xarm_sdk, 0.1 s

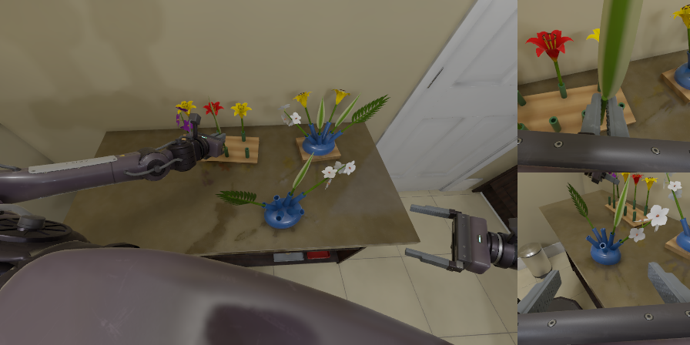R 389 -287 248, 16 91 -37, 99 -17 0, 110. L 570 296 206, 86 -9 -49, -9 -100 2, 7. Base. Camera 122 20 746, 53 16 -83, 29 -96 0
right.set_servo_cartesian([388.6, -287.3, 247.9, -180.0, -68.0, 80.0])
right.set_gripper_position(850)
left.set_servo_cartesian([569.6, 295.9, 205.5, 177.3, -60.3, -2.7])
left.set_gripper_position(52)
base.move(0.0, 0.0, 0.0)

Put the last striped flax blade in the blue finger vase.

right.set_servo_cartesian([388.8, -287.4, 247.9, -179.9, -68.0, 80.0])
left.set_servo_cartesian([560.3, 277.2, 207.7, 177.3, -61.4, -11.6])
left.set_gripper_position(60)
